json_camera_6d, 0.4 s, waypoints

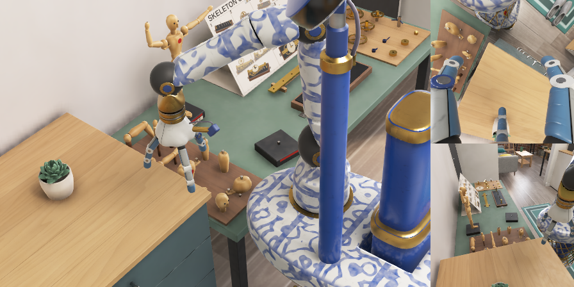R -83 52 1591, 8 75 66, -64 54 -55, 142, tips 0 -81 147, 70 40 147, -70 40 147. Base. Camera 2121, -8 -75 -65
{"arm": {"position": [-0.083, 0.052, 1.591], "rotation": [0.767, 0.375, -0.520, -0.636, 0.543, -0.548], "gripper": 0.142, "thumb": [0.000, -0.081, 0.147], "index": [0.070, 0.040, 0.147], "middle": [-0.070, 0.040, 0.147]}, "base": [0.000, 0.000, 0.000]}

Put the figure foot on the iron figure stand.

{"arm": {"position": [-0.081, 0.042, 1.647], "rotation": [0.731, 0.402, -0.552, -0.678, 0.521, -0.518], "gripper": 0.112, "thumb": [0.000, -0.065, 0.147], "index": [0.053, 0.031, 0.147], "middle": [-0.053, 0.031, 0.147]}, "base": [0.000, 0.000, 0.000]}
